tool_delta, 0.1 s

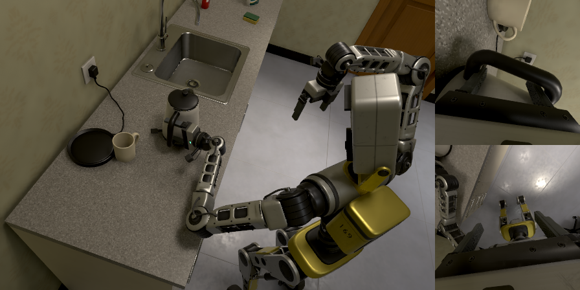R 402 641 692, 0 100 0, 88 0 48, 110. L -48 906 785, -88 18 44, -18 -98 3, 85. Camera 1010, 12 77 62, 99 -15 0

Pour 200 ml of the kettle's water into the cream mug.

R500500500 L499499500500500499525
